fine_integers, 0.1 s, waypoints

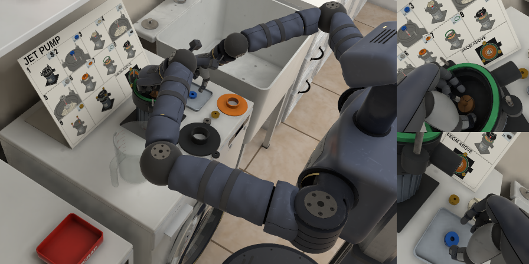R 575 -229 55, 0 12 -99, 100 0 0, 25, tips 15 19 125, 15 75 126, 7 43 74, -10 41 66, -21 39 59. L 623 -63 127, 0 -12 -99, -100 0 0, 25, tips 15 -19 125, 15 -75 125, 6 -43 74, -10 -40 66, -22 -39 59. Base. Camera 118 760 1059, 26 -61 -75, -87 -49 11
57549,-22931,5475,-21545,-21605,-1261,2516,1482,1896,12459,1484,7483,12571,666,4340,7371,-980,4068,6560,-2103,3884,5938,62280,-6323,12662,21576,-21593,1255,2501,1461,-1905,12450,1499,-7479,12541,619,-4333,7413,-1009,-4005,6580,-2155,-3907,5944,0,0,0

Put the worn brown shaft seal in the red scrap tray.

57591,-22979,5479,-21544,-21605,-1262,2504,1468,1909,12459,1478,7489,12573,666,4345,7386,-984,4074,6553,-2072,3886,5937,62260,-6292,12548,21616,-21625,1190,2074,1461,-2404,12449,1499,-7079,12541,614,-4338,7498,-1017,-4017,6552,-2116,-3906,6022,10,0,2
